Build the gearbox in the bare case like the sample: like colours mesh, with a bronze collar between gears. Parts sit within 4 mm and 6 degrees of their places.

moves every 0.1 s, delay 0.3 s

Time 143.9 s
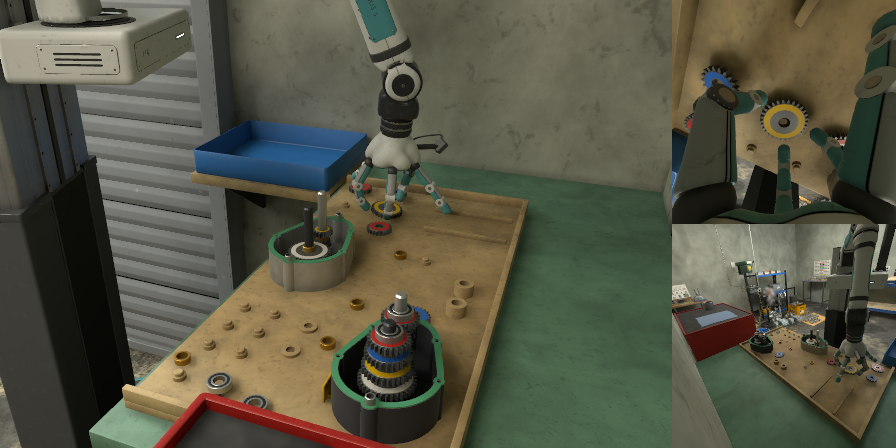C526 R526621532494600507437501423071t500456647i613464629m525536646r474535646l391465633e481470520

R499500499
Rt500504500m499498501r502497500l496498496
Rt500505500m498497501r503496500
Rt500505500
Rt500505500m497496500r503496500l497499497
Rt500505500m497495500r503496500
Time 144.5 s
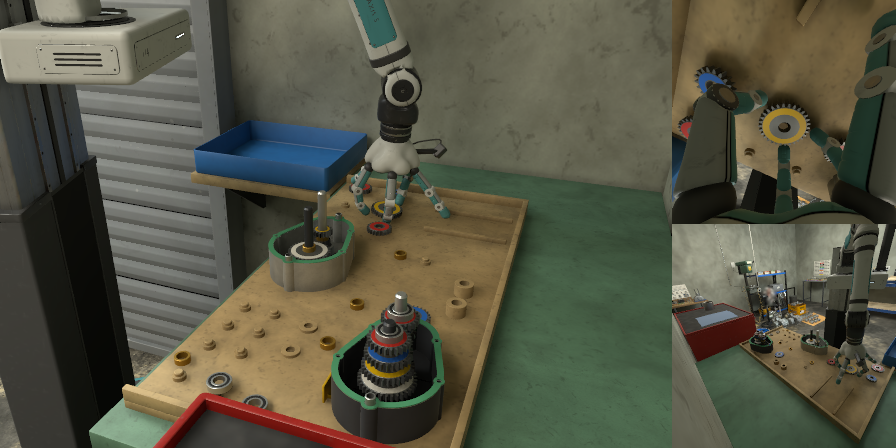C526 R526623532494600506437501422069t500458647i613464629m525535646r475534646l391465632e481471520

Rt500500499r503496500
Rt500499500m497496500r500501500
Rt500503499m499499499r501498499
Rt500508498i498501502m498497499r502496498l499500499
Rt500511497i494502505m496495498r505493498l503501502
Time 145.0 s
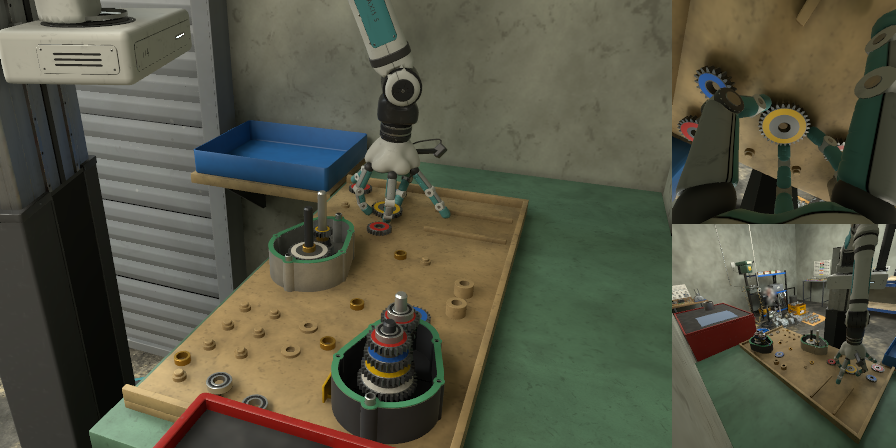C526 R526623532494600506437501422061t500461647i613464629m523531647r478531647l390464631e481471520

Rm496494498l506502505
Ri494502505l506502505
Ri494502505r504493497l504501503
Ri494502505l502501502
Ri494502504
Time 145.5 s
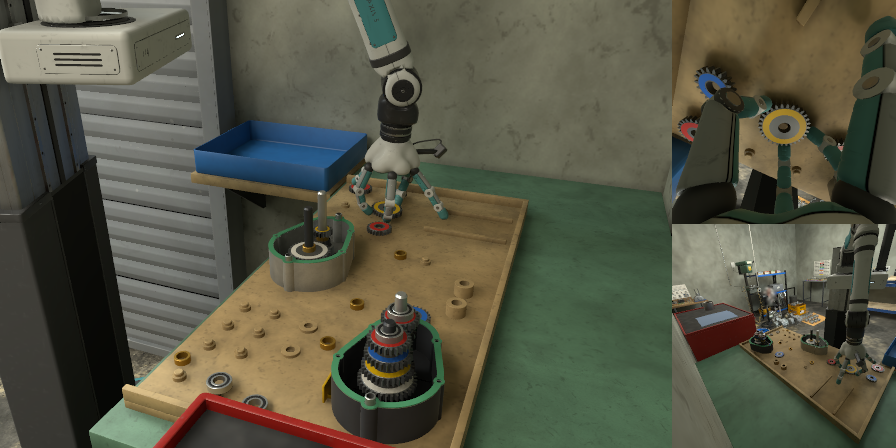C526 R526623532494600506437501422058t500464646i608465634m522531646r479531647l396466637e481471520

R499495499i494502504r504493498l501500500
R499488499i493502504l501500500
R496479494500502500500i493502504l502500501
R490472485499504500500i493502504m495495499l505502503
R483468476499507499500
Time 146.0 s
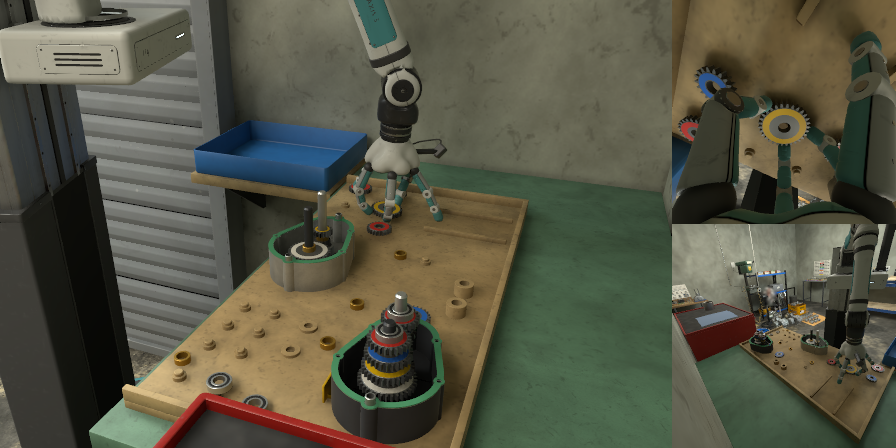C526 R526622532494600507437501422058t500463646i599468640m522530646r479530646l400468640e480469520

R478468469498509499500i496501502
R476469464498510500500l503501502
R476470463498509500500
R475470463498510499500
R475470464498510499500
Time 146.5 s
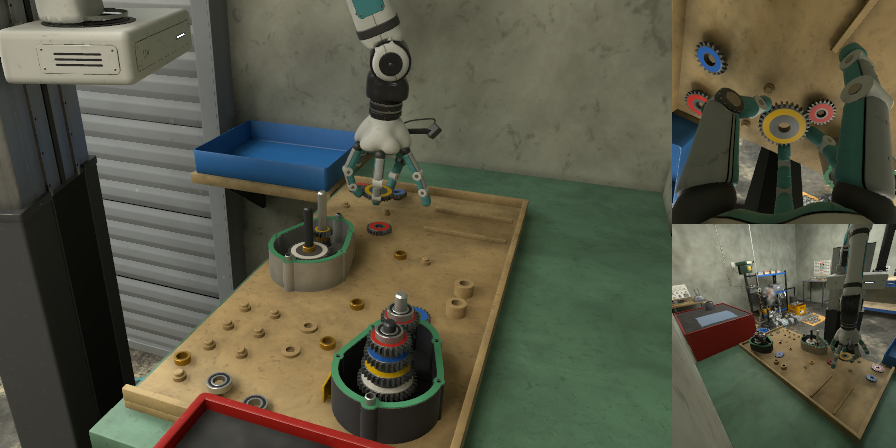C526 R518607521496600505429500430058t500463646i591470644m522531647r478530647l405469643e472452512

R475471463498510500500
R475473462497510500500
R473478461497510499500
R472486459498511499500
R472493458498512499500
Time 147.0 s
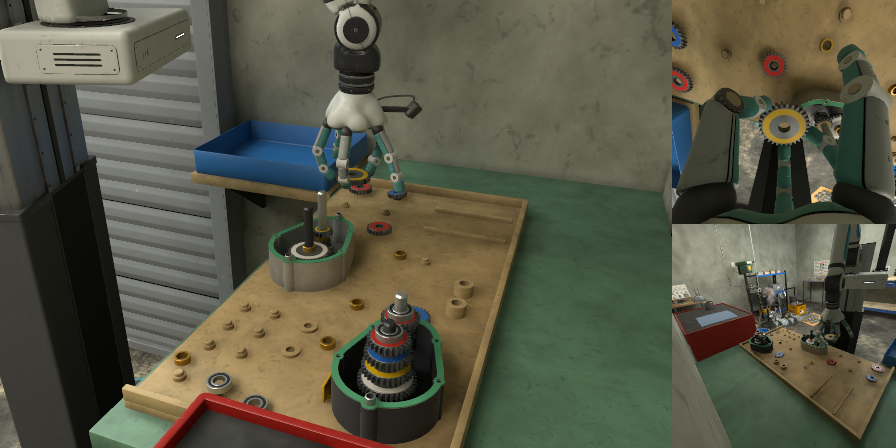C526 R505591500498600503417500445058t500463646i590471645m522531647r478530647l407470644e457437502

R474499460498511499500
R479504469498508500500
R487509481498505500500
R493510492
R497507498
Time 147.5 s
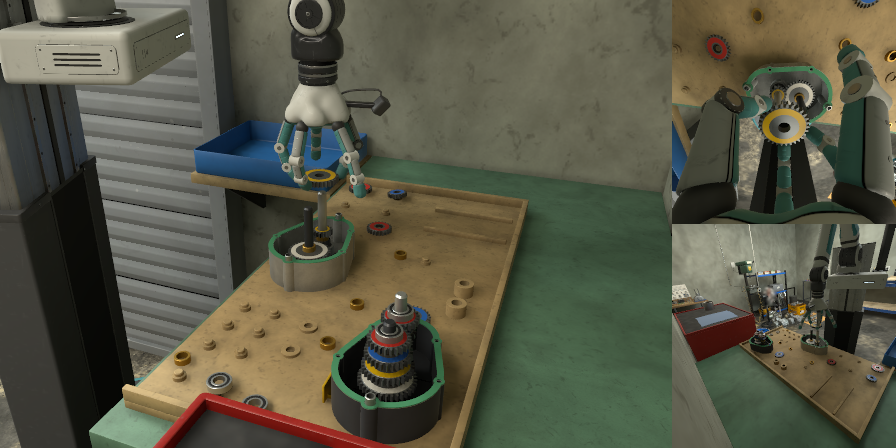C526 R491587478501600499407500463058t500463646i590471645m522531647r478530647l407470644e449432491

R499503499500500500500
hold
R499499500
R499499500
hold
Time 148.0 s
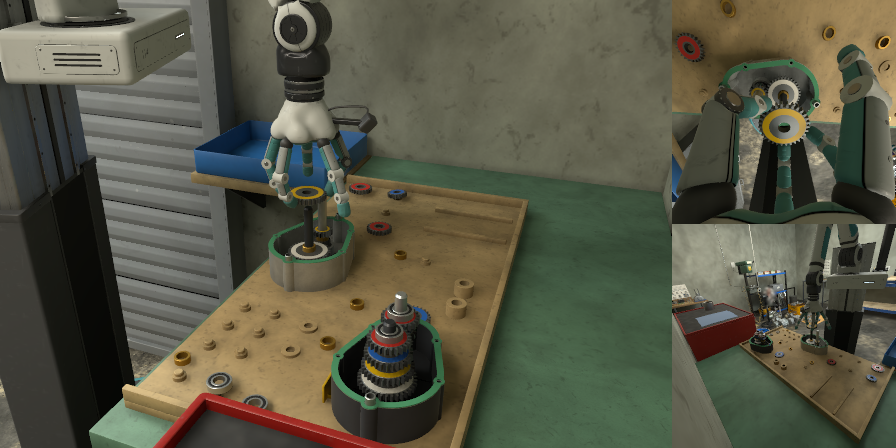C526 R489591475500600498406500466058t500463646i590471645m522531647r478530647l407470644e451434489

hold
R500501499500499500500
R500504499500498500500
R500506499
R499507500
R499507500t500508498i499501500m495495498l499500499
R499507500
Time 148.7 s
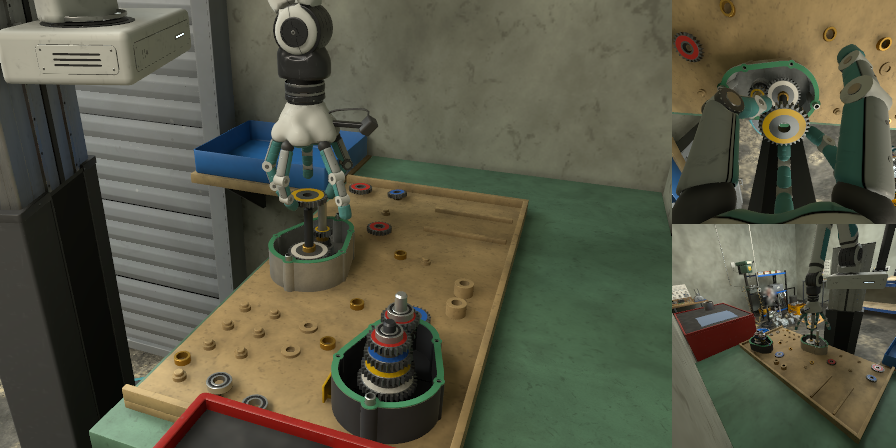C526 R489592475500600498407500464058t500463646i590471645m522531647r478530647l407470644e453436489

R499508500
R499511500m495495497l502500501
R499516500
R499521500
R499521500
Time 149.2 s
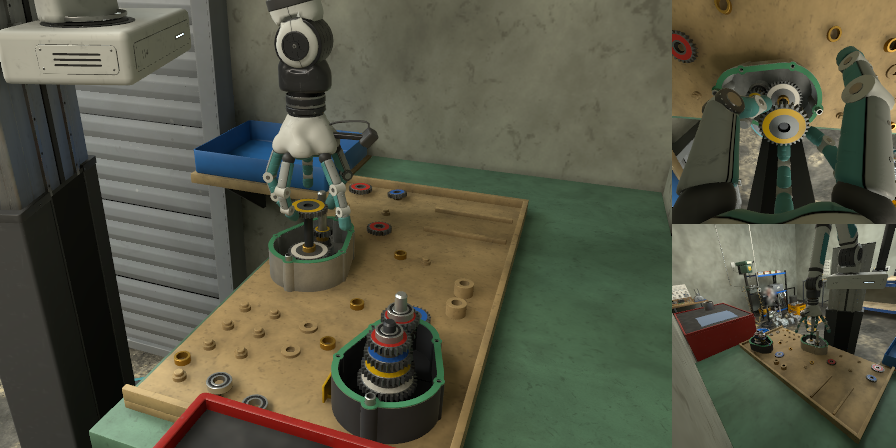C526 R489597475500600498407500464058t500463647i589471645m522531647r478530647l406470643e457440487

R499518500
R499511499
R499506499t500506498m497496499r503495498
R499503500t500502500m499499500r501498500
Rt500499500m500501500r500501500
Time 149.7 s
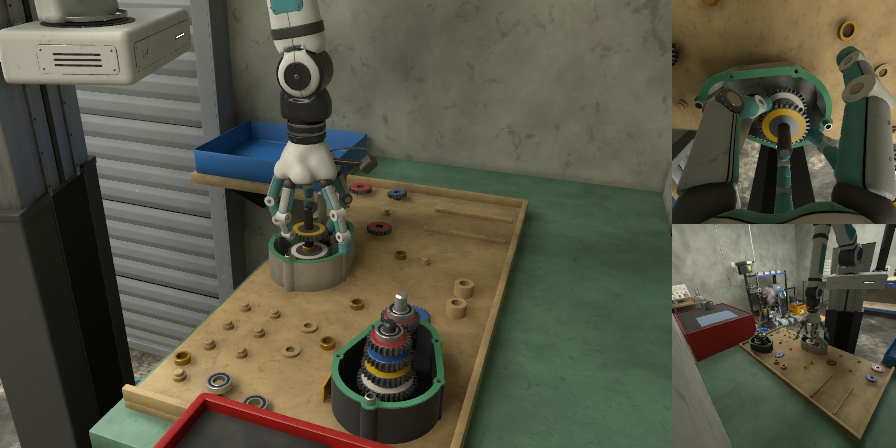C526 R489608475500600498407499464058t500463647i589471645m521531646r478530647l409470645e464448485

hold
Rt500499500m501501500r500501500
Rt500496500i508497496m503503500r498502500l493498496
Rt500496500i515495491r498503500l488496492
Rl487496492
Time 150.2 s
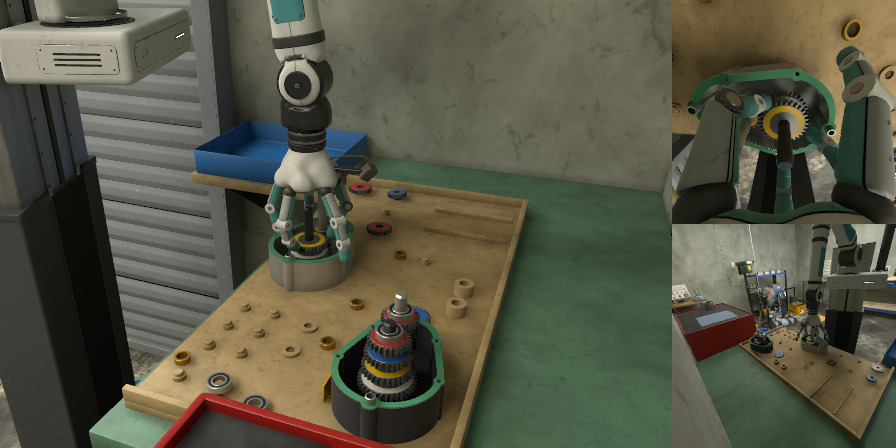C526 R489610475500600498407500464060t500462647i589471645m521531646r478531647l409470645e464448485

Ri512496491l488496491
Ri509497494l489497491
Ri506498495l495499496
Ri505498496l497499497
Ri503499497l497499497
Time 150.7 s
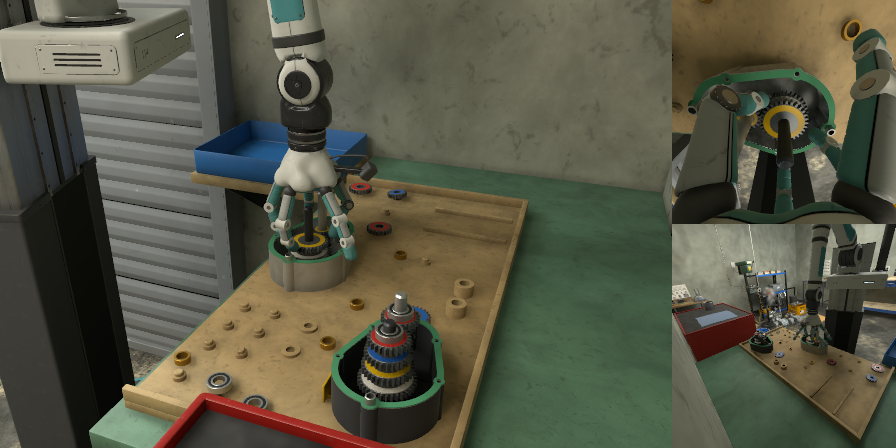C526 R489610475500600498407500464067t500458647i605466635m524534646r476534647l394465635e464448485

Rl496498496
hold
R499498500
R499491500i504499496
R499481500
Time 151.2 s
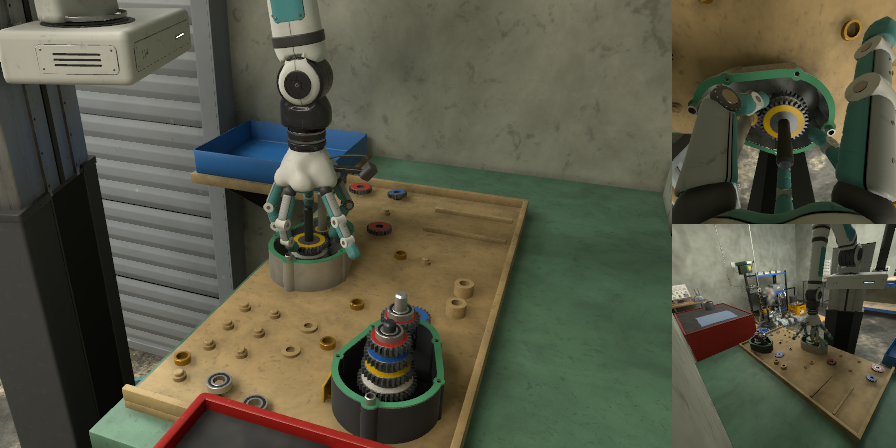C526 R489610475500600498407500464067t500458647i610464632m524534646r476534647l389464631e464448485

R498471499
R497464497t500503500i502499498m500499501r501498500
R490465487t500506500m498496501r503495500
R483471475500501500500t500509500m496493501r505493500
R477486465t500511500m494491500r507491500
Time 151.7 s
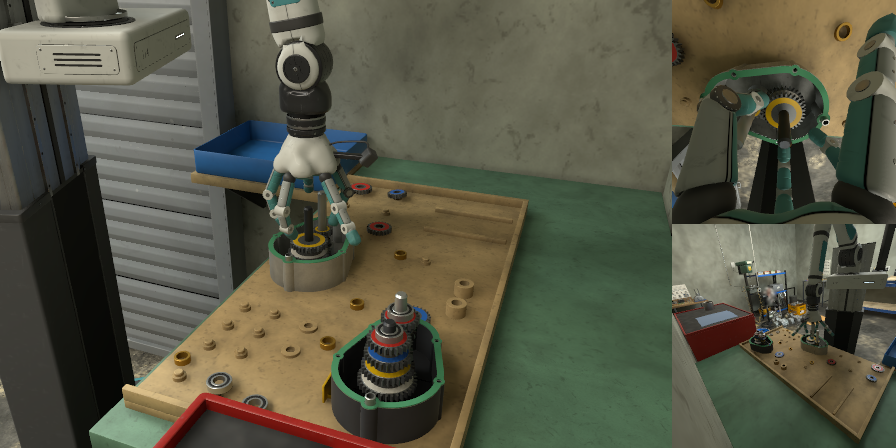C526 R489600474501600498407500464067t500458647i611464631m524534646r476534647l388463630e456439487

R474500460t500511500m493491500r507491500
R471508458501501501500t500506500m493490500
R471508458t500506500m496495500r503495500
R472508459500501500500t500502499m499498499r501498499
R472508459t500509496i500500499m496495496r505494497l502501502
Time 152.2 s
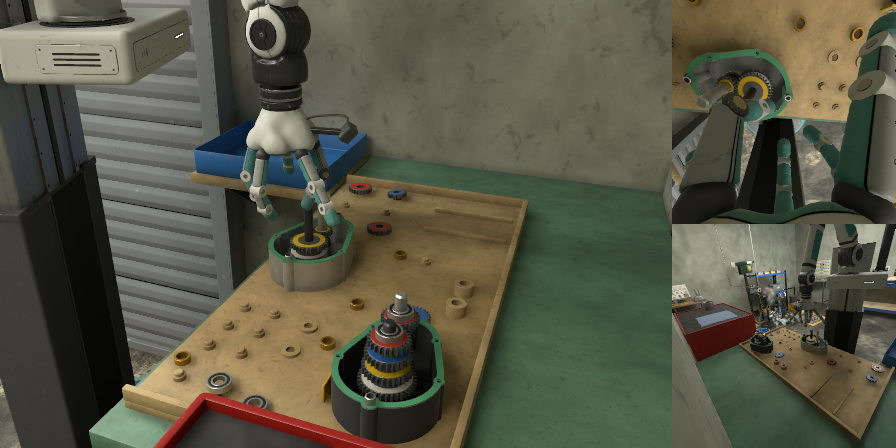C526 R479592458501600499406500465042t500472647i611464631m518525647r483524647l388463630e446435477

R471508459499501500500t500501500i502499498m499498500r502498500l499500499
R471508459l499500499
R472508459500501500500r499501501
R472508460
R474509463500501501500
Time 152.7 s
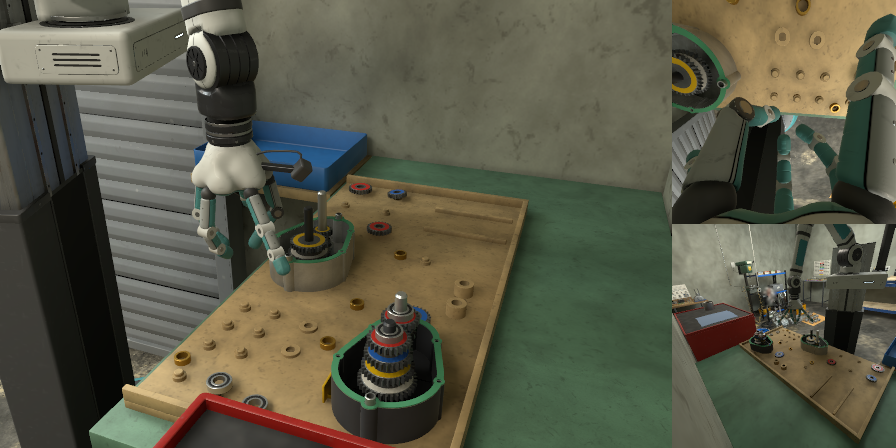C526 R463597435501600500406501467028t500479646i610464632m514519646r487518646l388463630e438439461

R478512469
R486514480
R493514491
R498510497
R499506500
